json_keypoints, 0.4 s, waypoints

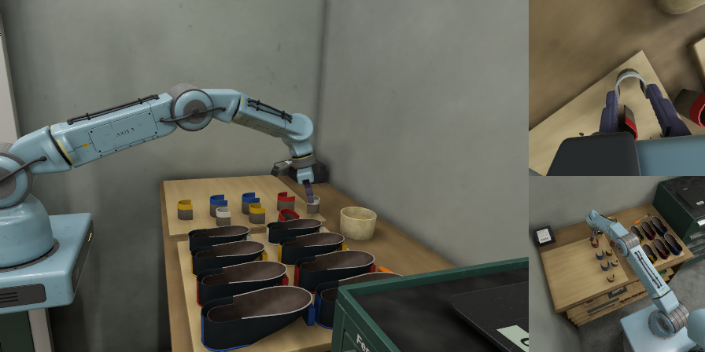R 796 114 68, 24 -12 -96, -40 -92 1, 39. Camera 357 -820 416, 29 92 -28, 96 -29 3
{"arm": {"points": [767.9, 128.0, 184.2, 808.3, 141.0, 68.2, 784.7, 87.2, 68.8]}}

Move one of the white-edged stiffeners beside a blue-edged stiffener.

{"arm": {"points": [759.2, 135.5, 240.6, 801.8, 144.2, 125.6, 774.1, 98.7, 124.2]}}
